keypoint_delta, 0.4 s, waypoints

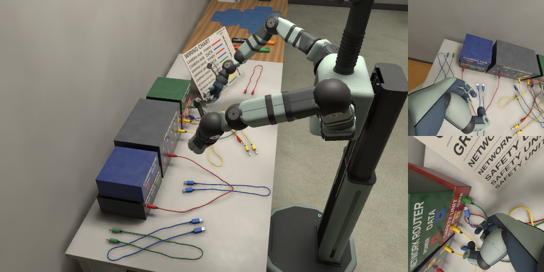R -10 953 1394, -67 16 -73, 2 98 20, 10, tips 14 23 90, 15 56 92, 5 37 62, -8 33 55. L -8 716 834, 29 53 80, 69 -69 20, 14, tips 14 -21 90, 14 -58 91, 5 -36 62, -8 -33 55. Base. Camera 1867, -1 65 76, 100 1 0

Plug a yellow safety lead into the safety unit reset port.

R514463464504597531507578551t500500500i500500500m500500500r500500500 L500500499497503500503497502t500500500i500500500m500500500r500500500 B500500500
